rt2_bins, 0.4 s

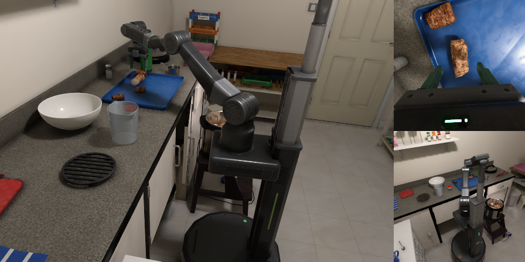R 647 -484 1080, 3 -2 -100, -98 17 -4, 76. Base. Camera 154 1137 1640, 7 -86 -50, -99 -11 6

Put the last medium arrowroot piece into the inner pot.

0 128 128 91 128 128 128 79 128 128 128
